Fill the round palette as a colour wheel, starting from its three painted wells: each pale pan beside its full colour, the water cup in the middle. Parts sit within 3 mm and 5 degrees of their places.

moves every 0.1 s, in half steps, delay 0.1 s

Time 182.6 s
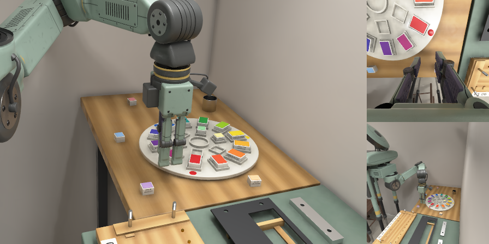C526 R497594412501600501536501407033e432539474

R474526462e516506501
R489518486e510512503
R498508497
R499504498498500501500
hold
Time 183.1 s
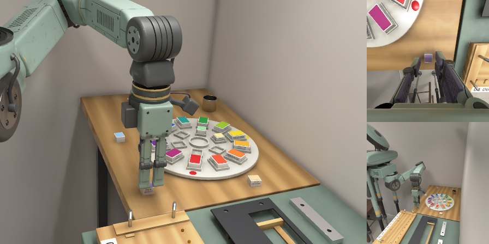C526 R491600404501600501535500406033e435540474

hold
R502508499
R502518499
R502520499
R500516500500500500484
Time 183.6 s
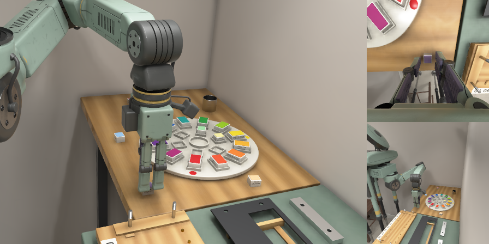C526 R491602403500600500535500406033e435541475

R500510500
hold
hold
hold
R500500500500500500494
